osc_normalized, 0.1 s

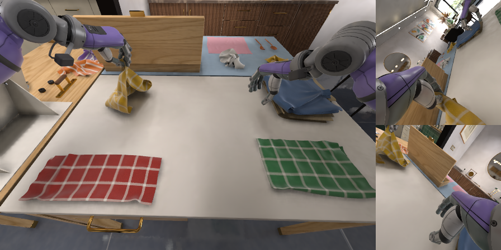R 561 -232 951, 8 3 -100, 94 34 9, 47, tips 14 16 125, 21 77 125, 4 78 126, -13 78 122. L 632 206 1020, 43 2 -90, -58 77 -26, 0, tips 14 -44 122, 21 -56 125, 4 -56 124, -13 -52 122. Base. Head 0 50. Camera 180 0 1249, 64 0 -77, 0 -100 0

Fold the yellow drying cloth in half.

[0.000, 0.000, 0.000, 0.000, 0.000, 0.000, 0.02, 0.000, 0.000, 0.000, 0.000, 0.000, 0.000, 0.000, 0.000, 0.000, 0.000, 0.000, 0.000, -0.019, -0.062, 0.053, -0.050, 0.004, 0.032, 1.00, 0.000, 0.000, 0.000, 0.000, 0.000, 0.000, 0.000, 0.000, 0.000, 0.000, 0.000, 0.000, 0.000, 0.000, 0.000, 0.000, 0.000]
